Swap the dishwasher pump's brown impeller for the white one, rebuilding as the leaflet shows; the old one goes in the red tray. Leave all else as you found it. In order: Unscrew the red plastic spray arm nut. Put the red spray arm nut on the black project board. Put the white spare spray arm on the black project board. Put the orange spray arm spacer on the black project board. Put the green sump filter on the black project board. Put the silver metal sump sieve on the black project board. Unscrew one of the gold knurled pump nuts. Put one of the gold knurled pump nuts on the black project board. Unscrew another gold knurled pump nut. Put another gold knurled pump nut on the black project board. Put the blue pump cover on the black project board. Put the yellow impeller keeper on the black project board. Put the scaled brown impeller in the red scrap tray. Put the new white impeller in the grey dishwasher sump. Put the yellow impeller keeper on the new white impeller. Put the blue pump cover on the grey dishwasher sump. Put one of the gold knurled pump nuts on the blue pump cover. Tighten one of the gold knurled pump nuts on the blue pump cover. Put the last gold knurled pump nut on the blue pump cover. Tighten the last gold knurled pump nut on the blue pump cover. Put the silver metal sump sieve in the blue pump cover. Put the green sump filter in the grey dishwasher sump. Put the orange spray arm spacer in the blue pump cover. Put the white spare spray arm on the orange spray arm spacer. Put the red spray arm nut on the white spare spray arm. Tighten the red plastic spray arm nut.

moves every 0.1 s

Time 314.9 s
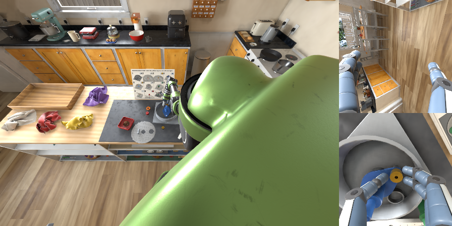C556 R492718418499600500559500581027t500477646i512522647m488522647e513634351 L362669205418557509557582494126t500575645i512426647m488426647e475660192 E446556

R500499498500501499500t500504500i500495500m500495500
R500499499500502499500t500505500i500494500
R500499499500504500500t500505500i500494500m500494500
R501499499500505500500t500505500i500495500m500494500
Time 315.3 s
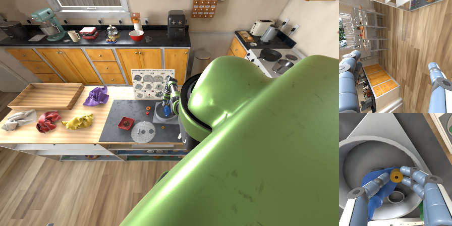C556 R492718418500600499561500580019t500481646i512517647m488518647e513634351 L362669206418557509557582494126t500575645i512426647m488426647e475660192 E446556

R501499498501505500500t500503499i500498499m500497499
R500499498501508500500t500506497i500496498m500495498
R500499499501526500500t500509496i500494497m500493497
R500499499500547500500t500506498i500496498m500496498
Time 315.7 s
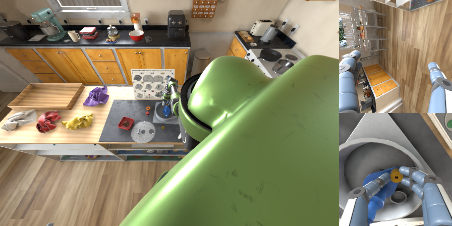C556 R492718418500600500569500572016t500483645i512515646m488517647e513636348 L362669206418557509557582494126t500575645i512426647m488426647e475660192 E446556

R500498499500563500500t500505498
R500498499500571501500
R500498499501573501500t500507497i500496498m500495498
R500498500501574501500t500508497i500495498
